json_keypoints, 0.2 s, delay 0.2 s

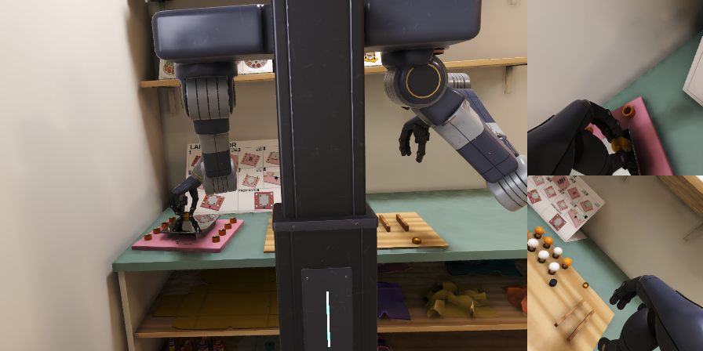R 417 -311 254, 14 4 -99, 96 26 14, 50, tips 15 14 124, 24 79 126, 6 79 125, -10 41 66, -22 39 60. L 592 415 57, -1 1 -100, 2 -100 -1, 16, tips 15 -32 123, 24 -63 124, 6 -62 124, -9 -40 61, -21 -40 55. Base. Camera -778 53 460, 98 6 -20, 5 -100 -6
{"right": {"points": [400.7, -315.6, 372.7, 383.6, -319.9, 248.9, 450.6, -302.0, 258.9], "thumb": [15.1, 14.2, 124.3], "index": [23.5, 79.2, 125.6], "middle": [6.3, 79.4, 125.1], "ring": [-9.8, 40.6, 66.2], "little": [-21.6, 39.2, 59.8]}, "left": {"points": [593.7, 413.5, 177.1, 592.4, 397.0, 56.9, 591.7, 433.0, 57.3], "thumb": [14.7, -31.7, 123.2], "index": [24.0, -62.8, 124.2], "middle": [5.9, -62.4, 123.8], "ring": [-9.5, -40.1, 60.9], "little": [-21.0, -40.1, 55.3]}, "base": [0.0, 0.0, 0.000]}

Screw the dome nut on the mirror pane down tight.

{"right": {"points": [400.3, -315.6, 372.9, 383.3, -319.8, 249.2, 450.2, -301.9, 259.2], "thumb": [15.0, 13.8, 124.3], "index": [24.0, 79.6, 125.6], "ring": [-9.9, 40.9, 66.3], "little": [-21.5, 39.3, 59.8]}, "left": {"points": [592.1, 413.8, 178.7, 584.7, 409.0, 58.6, 600.1, 423.5, 58.9], "thumb": [17.6, -54.1, 114.8], "index": [22.2, -51.6, 120.5], "middle": [5.5, -53.8, 120.0], "ring": [-9.9, -40.6, 57.2], "little": [-20.8, -40.5, 51.9]}, "base": [-0.1, 0.1, 0.000]}
